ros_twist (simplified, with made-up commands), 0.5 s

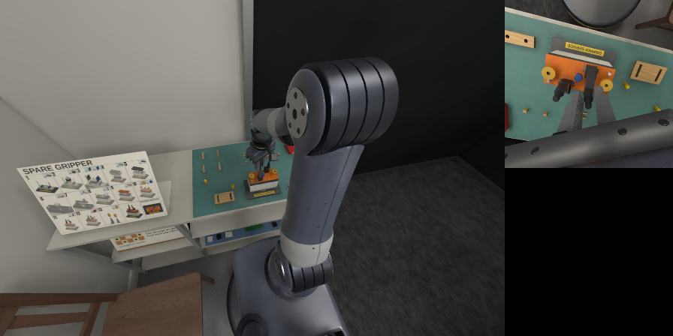R 435 16 188, 0 0 -100, -49 87 0, 20. Base. Head -13 52. Camera 14 151 732, 60 -15 -79, -23 -97 1

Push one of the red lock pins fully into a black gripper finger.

twist: {linear: {x: -0.003, y: -0.042, z: 0.118}, angular: {x: -0.10, y: 0.10, z: 0.04}}
gripper: {position: 0.026}
cmd_vel: {linear: {x: 0.000, y: 0.000}, angular: {z: 0.000}}
head: {pan: 0.00, tilt: 0.00}
